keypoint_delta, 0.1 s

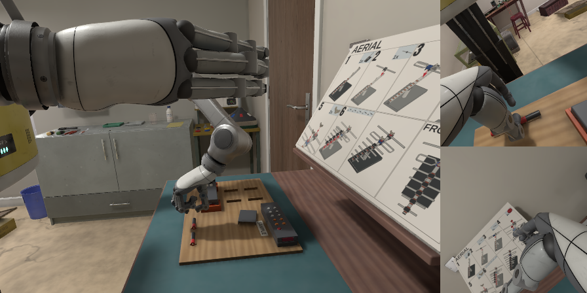R -14 -15 306, 49 14 86, 87 -1 -49, 104, tips 9 -10 133, 25 112 135, 7 113 135, -11 113 131. L -99 349 640, -2 99 11, 99 0 15, 6, tips 17 -35 122, 18 -67 124, 7 -47 80, -11 -44 72. Base. Camera 410, -2 25 97, 100 6 0

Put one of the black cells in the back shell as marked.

R500500500500501499500500499 L500509504495500499504500500t500500500i499500499m500501499r500500500 B500500500
